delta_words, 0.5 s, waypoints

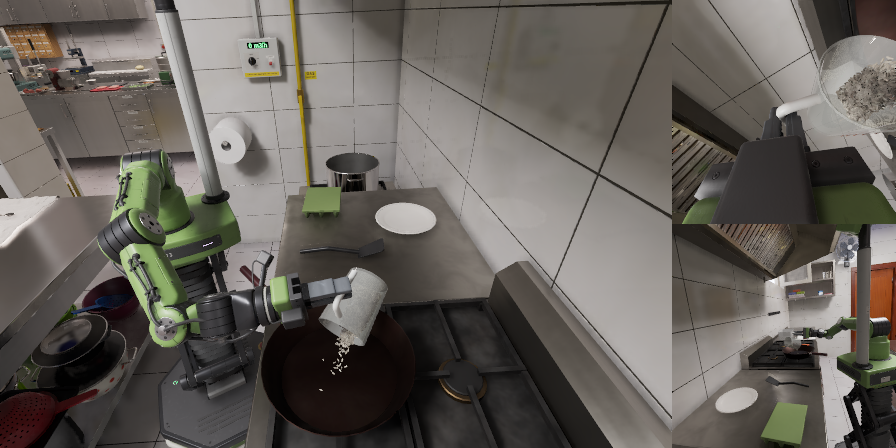R -3 418 442, 98 -8 18, 1 94 34, 11. Camera 672, -2 54 84, 100 4 0

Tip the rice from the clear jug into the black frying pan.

R left 16 down 4 near 24 tipaway 10 tipright 7 close 11
